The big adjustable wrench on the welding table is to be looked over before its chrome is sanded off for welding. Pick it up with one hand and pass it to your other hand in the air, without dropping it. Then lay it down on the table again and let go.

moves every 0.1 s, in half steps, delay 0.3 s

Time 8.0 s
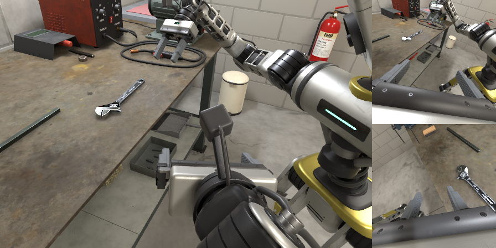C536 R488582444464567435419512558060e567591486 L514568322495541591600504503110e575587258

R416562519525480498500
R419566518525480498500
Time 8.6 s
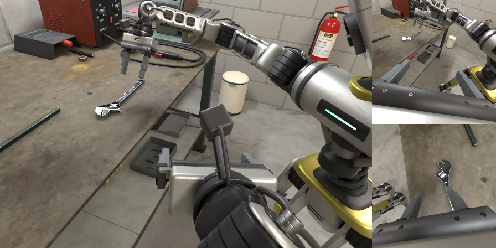C536 R463600450480583447408503540060e545570482 L514568322495541591600504503110e575587258

R485546493
R495522498
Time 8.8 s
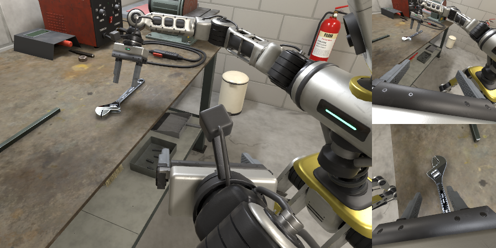C536 R455611451485587453406501533060e537566477 L514568322496541591600504503110e575587258

hold
hold
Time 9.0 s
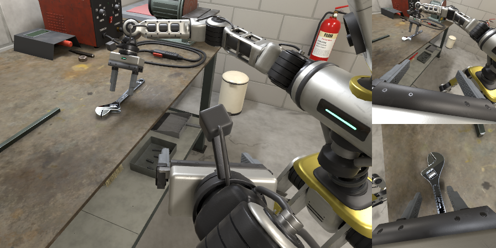C536 R453618450485588454405501532060e534565475 L514568322496541591600504503110e575586258

hold
R499500498500500500492
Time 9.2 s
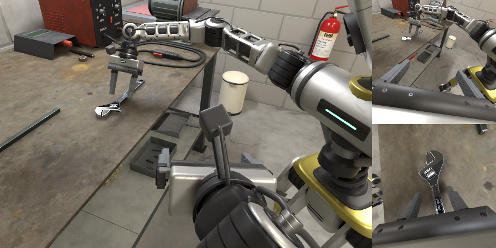C536 R453619450485587454405500532060e533566474 L514568322496541591600504503110e575586258

R497510499500496500500
R495522498500494500500
R495526498
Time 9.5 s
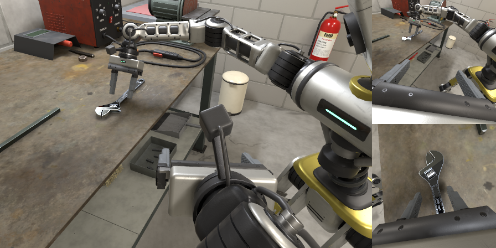C536 R453619450485587454405500532060e533566474 L514568322496541591600504503110e575586258

R497522499500498500500
R498516501
